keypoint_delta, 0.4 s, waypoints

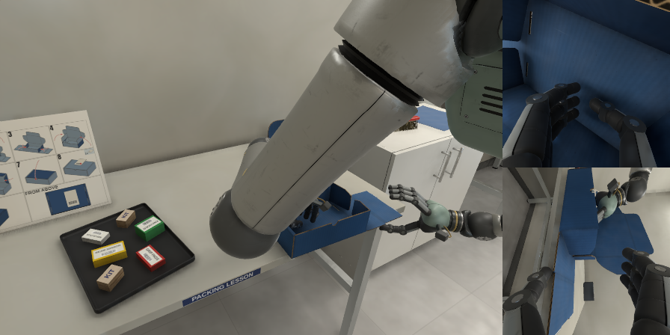R 411 527 714, -96 2 29, -2 -100 -1, 109, tips 0 -64 145, 23 62 147, 0 62 146, -23 62 146. L 158 555 703, 26 93 27, -65 38 -66, 14, tips 0 14 142, 23 -18 147, 0 -18 147, -23 -18 146. Base. Camera 577, 1 48 88, 100 -2 0

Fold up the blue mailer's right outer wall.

R478461512501497499499506500t500500500i500500500m500500499r500500500 L500516497475514473523486524t500538506i500500499m500501499r500500500
